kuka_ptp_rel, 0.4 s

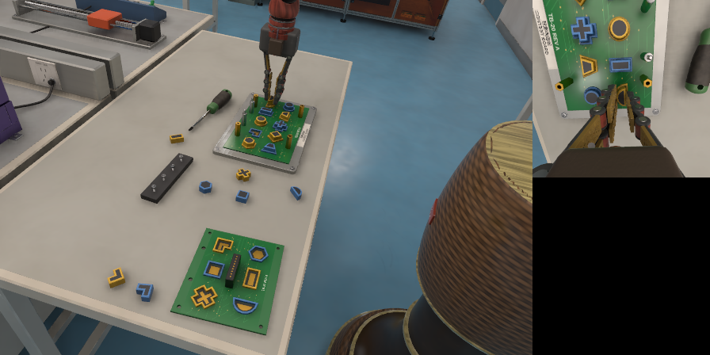R joints 17 39 27 73 0 40 -118, 670 -197 47, 0 0 -100, 98 18 0, 14. Torso joints 261. Camera 335 660 531, 27 -71 -65, -90 -43 11

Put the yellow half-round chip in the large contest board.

PTP_REL {A1 0.06, A2 1.04, A3 0.20, A4 -0.59, A5 -0.01, A6 -0.62, A7 -0.05}
GRIP(7.1)
